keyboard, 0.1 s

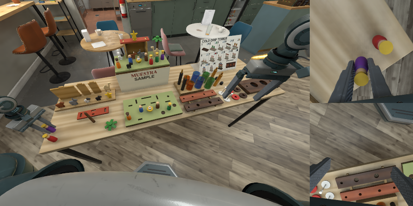R 396 361 311, 0 100 0, -99 0 11, 128. L -637 598 253, 0 100 0, -24 0 -97, 27. Base. Camera 642, 0 80 60, 100 0 0

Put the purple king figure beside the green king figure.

L> d19 r3 w15 x10
